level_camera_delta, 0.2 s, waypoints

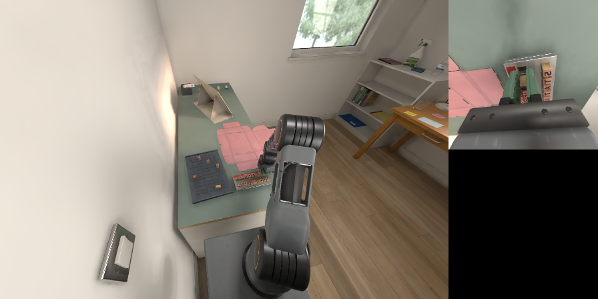R 228 699 500, 0 100 0, 21 0 -98, 14. Base. Head -11 46. Camera 746, 0 72 70, 100 0 0

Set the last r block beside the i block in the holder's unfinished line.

R500507500500500500495 B500500500 E500500
